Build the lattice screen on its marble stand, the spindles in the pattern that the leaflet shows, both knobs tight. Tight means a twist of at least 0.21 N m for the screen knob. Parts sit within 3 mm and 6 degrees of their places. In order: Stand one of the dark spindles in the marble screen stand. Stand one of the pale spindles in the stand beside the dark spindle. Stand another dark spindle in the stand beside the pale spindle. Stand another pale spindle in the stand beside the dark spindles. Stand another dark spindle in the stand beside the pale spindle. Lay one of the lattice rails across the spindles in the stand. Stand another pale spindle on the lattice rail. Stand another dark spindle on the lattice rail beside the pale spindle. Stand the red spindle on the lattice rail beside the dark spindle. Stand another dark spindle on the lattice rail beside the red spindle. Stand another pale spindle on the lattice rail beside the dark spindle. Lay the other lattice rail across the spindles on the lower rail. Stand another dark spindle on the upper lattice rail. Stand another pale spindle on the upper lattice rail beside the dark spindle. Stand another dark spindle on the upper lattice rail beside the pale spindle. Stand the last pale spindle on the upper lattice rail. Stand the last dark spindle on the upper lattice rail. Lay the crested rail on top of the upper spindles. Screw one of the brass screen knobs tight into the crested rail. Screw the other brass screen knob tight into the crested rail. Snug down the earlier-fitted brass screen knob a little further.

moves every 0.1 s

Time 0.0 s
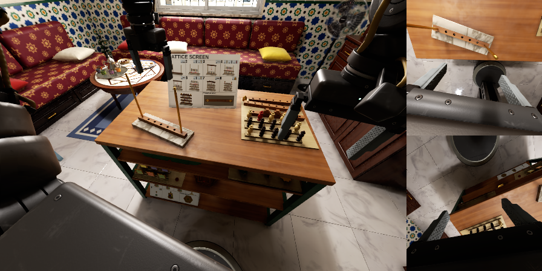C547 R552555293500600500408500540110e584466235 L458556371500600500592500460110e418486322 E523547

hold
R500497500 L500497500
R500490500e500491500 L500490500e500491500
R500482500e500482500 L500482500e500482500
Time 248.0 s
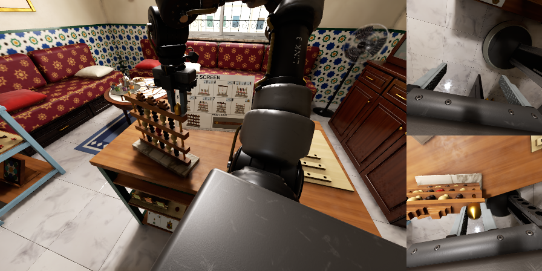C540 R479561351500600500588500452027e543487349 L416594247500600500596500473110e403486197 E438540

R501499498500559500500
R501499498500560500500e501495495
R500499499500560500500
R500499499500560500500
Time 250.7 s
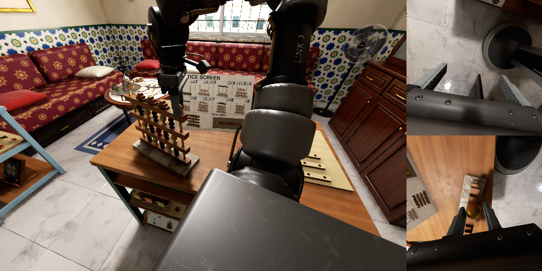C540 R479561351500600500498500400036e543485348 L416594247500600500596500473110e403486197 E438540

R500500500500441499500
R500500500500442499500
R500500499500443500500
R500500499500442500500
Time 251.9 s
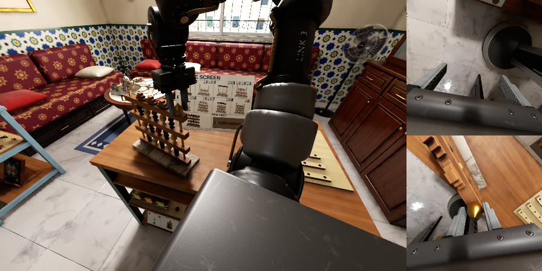C540 R479561351500600500569500573036e543483345 L416594247500600500596500473110e403486197 E438540

R500500500500442500500
R500500500500442500500e501503504
R500500500500442500500e500508510
R500500500500442500500
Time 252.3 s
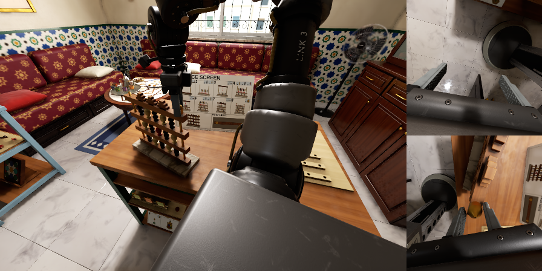C540 R479561351500600500497500600036e543484346 L416594247500600500596500473110e403486197 E438540

R500500500500441500500
R500499499500442500500
R500499499500442500500
R500500500500442500500e500499500
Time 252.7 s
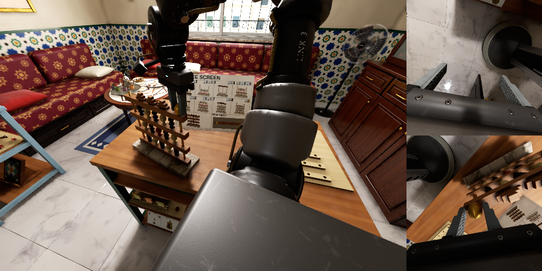C540 R479561351500600500426500567036e543483345 L416594247500600500596500473110e403486197 E438540

R500500500500442500500
R500500500500442500500
R501500500500454500500
R501500499500475500500
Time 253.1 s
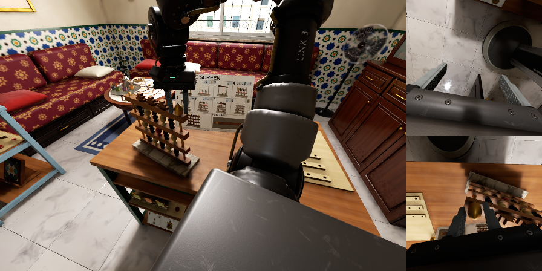C540 R479562351500600500400500498036e544483345 L416594247500600500596500473110e403486197 E438540

hold
hold
R499500500500500500482
hold
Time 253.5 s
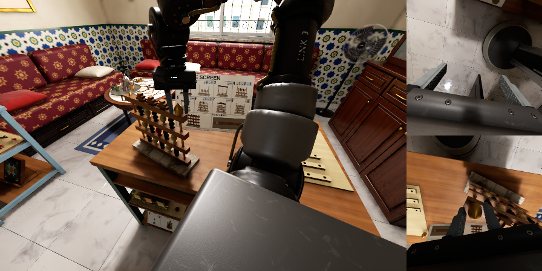C540 R479562350500600500400500491035e544483344 L416594247500600500596500473110e403486197 E438540

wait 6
R501500500
hold
hold
R501500500500522499500
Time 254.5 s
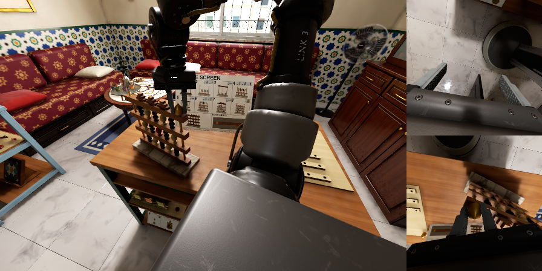C540 R479562351500600500400500494027e544483345 L416594247500600500596500473110e403486197 E438540

R500500500500544500500
R501500500500556500500e499504504
R501500500500558500500
R501500500500558500500
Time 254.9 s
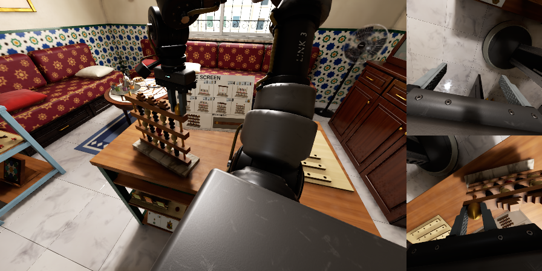C540 R479561351500600500422500563027e544484346 L416594247500600500596500473110e403486197 E438540

R502500500500558500500
R502500500500558500500
R502500500500558500500
R502500499500558500500
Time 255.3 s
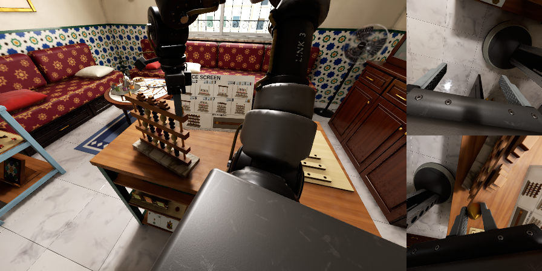C540 R479562351500600500480500598027e543484346 L416594247500600500596500473110e403486197 E438540

R502500499500558500500e500504505
R502500499500558500500
R502500498500558500500
R502500498500558500500
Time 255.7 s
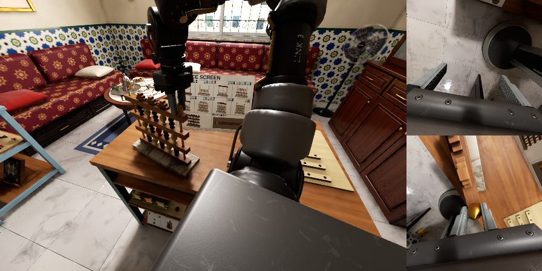C540 R479562351500600500564500576027e543485347 L416594247500600500596500473110e403486197 E438540

R502500498500558500500
R502500497500558500500
R502500497500558500500
R502500497500558501500e501505505
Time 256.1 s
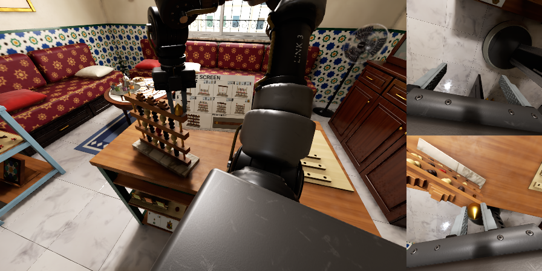C540 R479562351500600500598500517027e543485347 L416594247500600500596500473110e403486197 E438540

R501500497500558501500
R501500497500558501500
R500500497499557501500
R500500497499558501500
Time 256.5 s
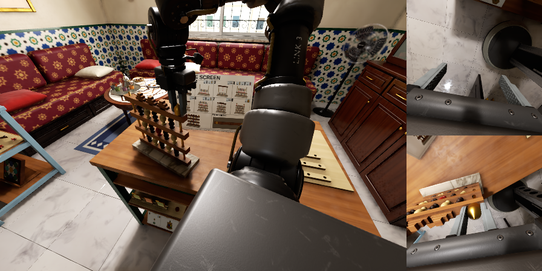C540 R479562351500600500576500435027e543487349 L416594247500600500596500473110e403486197 E438540

R500500497500558501500
R500500497500558500500
R499500498500558501500e501497496
R499500498500558501500
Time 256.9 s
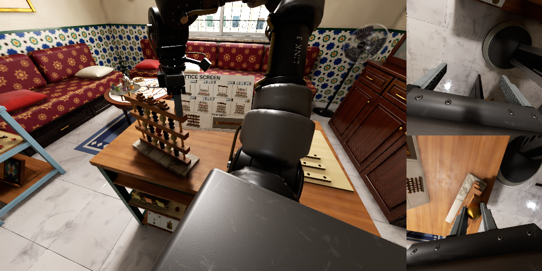C540 R479562351500600500506500400027e543486349 L416594247500600500596500473110e403486197 E438540

R499500498500558501500
R499500499500557500500
R499500499500555500500
R499500499500536500500
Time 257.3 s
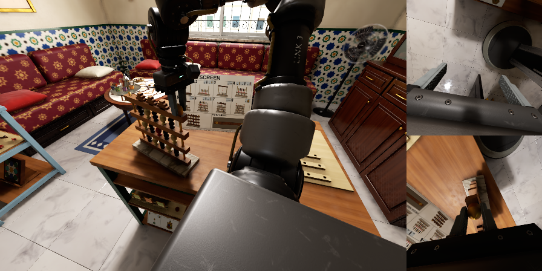C540 R479562351500600500436500423027e543486349 L416594247500600500596500473110e403486197 E438540

hold
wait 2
R499500500500500500510
R499500500500500500509
hold
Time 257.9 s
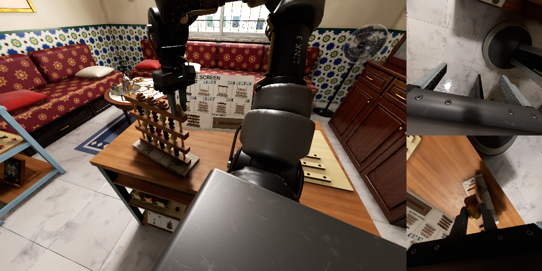C540 R479562351500600500432500427031e543486349 L416594247500600500596500473110e403486197 E438540

hold
R500500500500488500500
R501500500500467500500
R501500500500450500500
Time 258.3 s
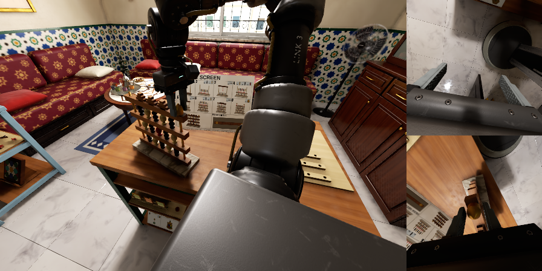C540 R479562351500600500447500415036e543486348 L416594247500600500596500473110e403486197 E438540

R500500499500444500500
R500500499500443500500
R500500500500442500500e501500500
R500500500500442500500
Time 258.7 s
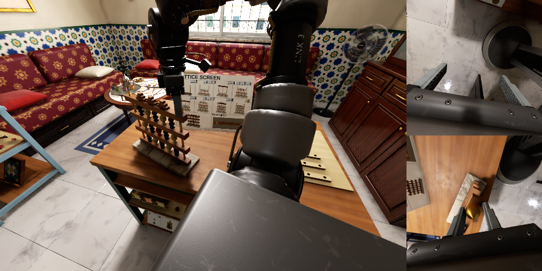C540 R479562351500600500522500402036e543485347 L416594247500600500596500473110e403486197 E438540

R500500500500442500500
R500500500500442500500
R500499500500442500500
R500499500500442500500
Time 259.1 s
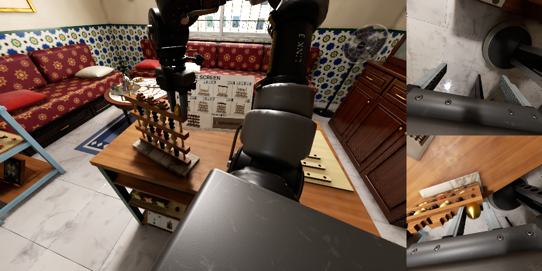C540 R479562351500600500585500448036e543485347 L416594247500600500596500473110e403486197 E438540

R500500500500442500500
R500500500500442500500
R500500500500442500500e500500499
R500499499500441500500
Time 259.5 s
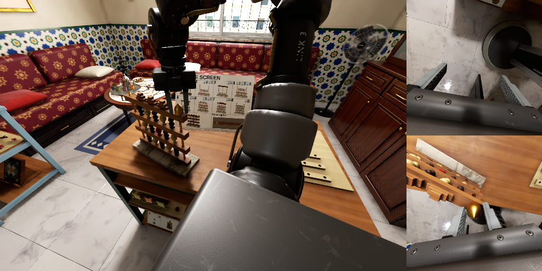C540 R479562351500600500597500525036e543484345 L416594247500600500596500473110e403486197 E438540

R500500499500442500500
R500499500500442500500
R500500500500442500500
R500500500500442500500e501505506
